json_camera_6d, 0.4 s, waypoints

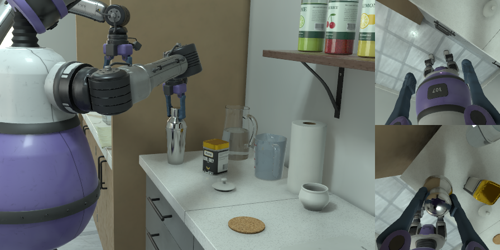R -43 -43 1691, 5 95 32, 75 17 -64, 45. L -226 -141 1427, -2 98 22, 90 11 -42, 100. Camera 519, 3 -98 -21
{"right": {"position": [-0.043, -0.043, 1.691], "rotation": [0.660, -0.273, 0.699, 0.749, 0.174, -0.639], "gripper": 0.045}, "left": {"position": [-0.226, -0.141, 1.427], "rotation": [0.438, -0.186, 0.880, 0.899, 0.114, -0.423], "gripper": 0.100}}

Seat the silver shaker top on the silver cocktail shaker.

{"right": {"position": [-0.044, -0.019, 1.696], "rotation": [0.656, -0.261, 0.708, 0.753, 0.166, -0.637], "gripper": 0.035}, "left": {"position": [-0.224, -0.141, 1.429], "rotation": [0.438, -0.183, 0.880, 0.899, 0.115, -0.423], "gripper": 0.100}}
